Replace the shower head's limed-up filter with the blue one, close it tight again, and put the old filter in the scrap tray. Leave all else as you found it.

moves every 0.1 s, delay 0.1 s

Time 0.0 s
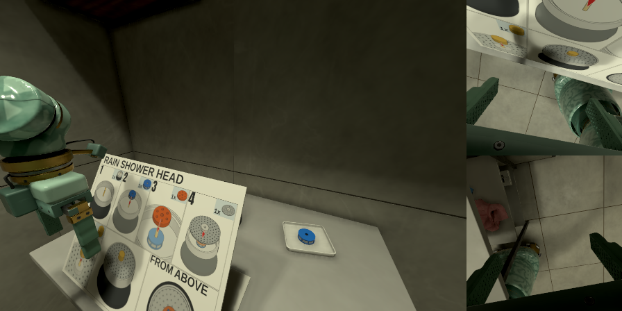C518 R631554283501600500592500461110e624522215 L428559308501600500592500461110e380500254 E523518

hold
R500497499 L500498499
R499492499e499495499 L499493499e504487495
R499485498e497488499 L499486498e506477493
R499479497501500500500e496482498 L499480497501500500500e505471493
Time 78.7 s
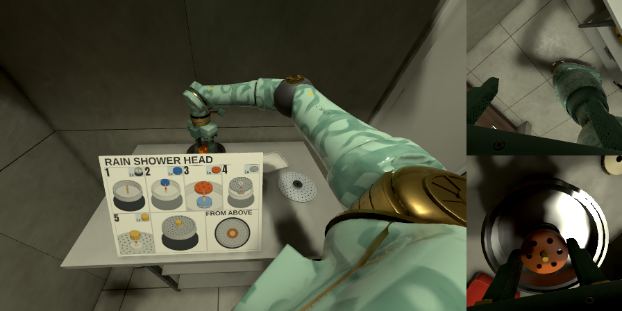C542 R470610378500600500580500440055e535540347 L382552219500600501575499566110e414484156 E459542

R500500500
hold
R500501500
R500507500
R500513500
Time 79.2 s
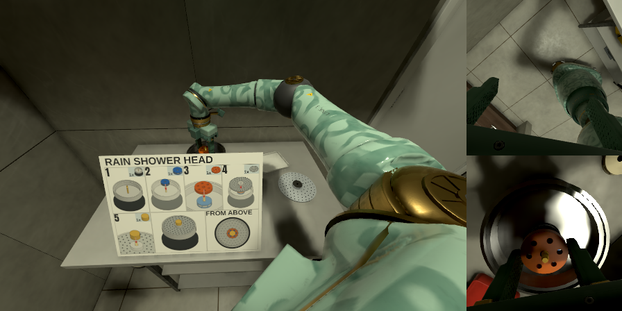C542 R470610378500600500580500440055e535541348 L382552219500600501575499566110e414484156 E459542

R500513500
R500508500500500500521
R500503500
hold
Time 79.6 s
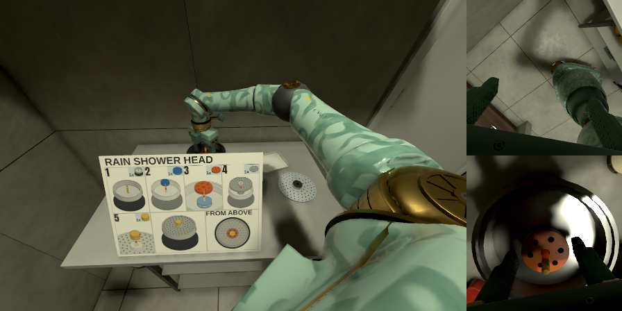C542 R470615378500600500580500440077e534543347 L382552219500600501575499566110e414484156 E459542

hold
R500499500
R500495500
R500491499
R501487499
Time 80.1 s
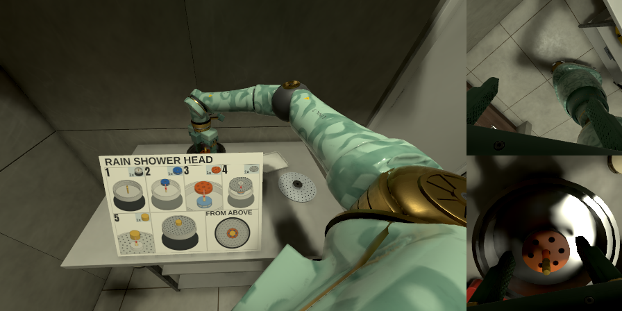C542 R470615379500600500580500440076e534543347 L382552219500600501575499566110e414484156 E459542

R501483500
R501480500
R502480499
R511481497
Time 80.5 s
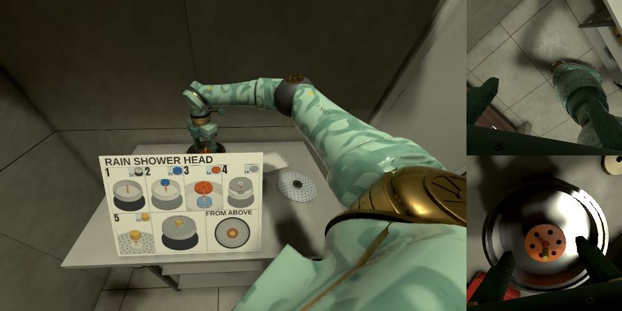C542 R470608379500600500580500440076e535540348 L382552219500600501575499566110e414484156 E459542

R522483494
R537489491
R547494489
R553498487
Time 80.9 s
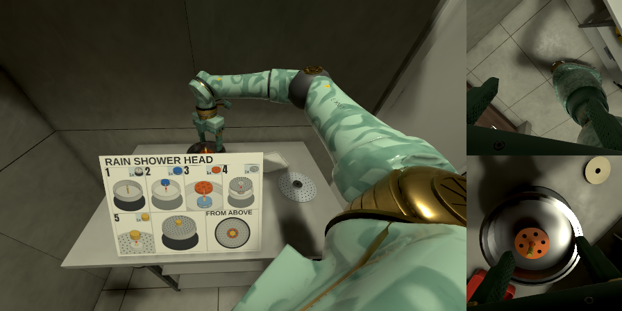C542 R479601376500600500580501440076e546536348 L382552219500600501575499566110e415484156 E459542

R555500486500500499484
R555503486
R554505487
R554507487
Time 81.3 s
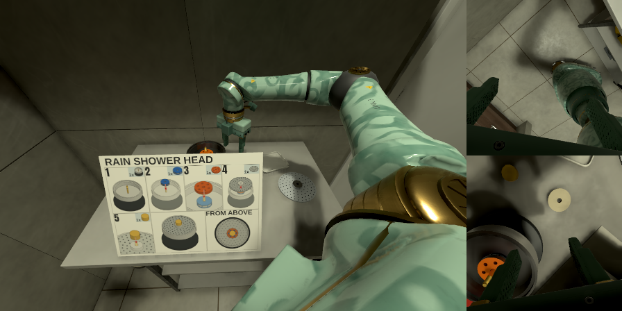C542 R501601371500600501580501440060e569536344 L382552219500600501575499566110e414484156 E459542

R553508487499500500500
R553510486
R553512487
R552513487
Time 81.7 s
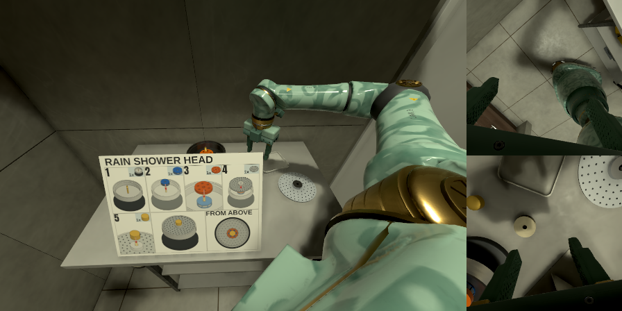C542 R524604366499600501580501440060e590540334 L382552219500600501575499566110e414484156 E459542

R552515487
R550518488
R548521488e528511464
R545526489e522510467
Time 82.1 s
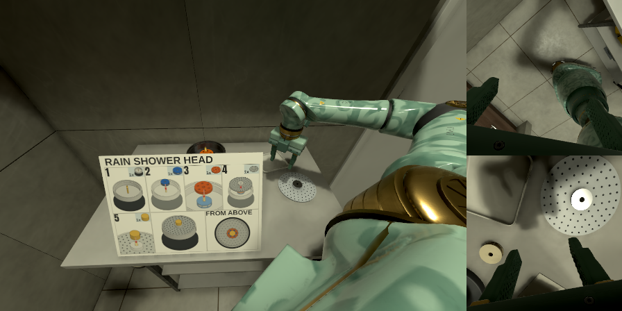C542 R546610361500600501580501440060e605544320 L382552219500600501575499566110e414484156 E459542

R539530490e517509472
R527530493
R515525496500500500500
R506515499
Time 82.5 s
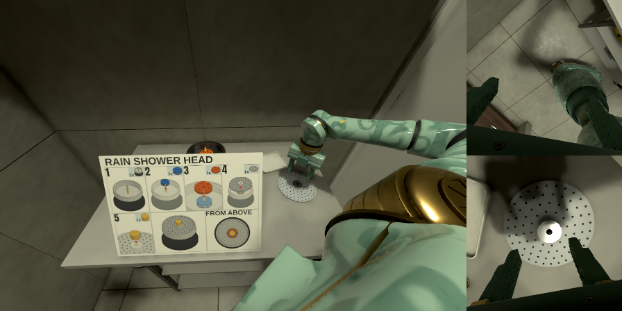C542 R562622357500600500580500440060e613548308 L382552219500600501575499566110e414484156 E459542

hold
hold
hold
R500507500
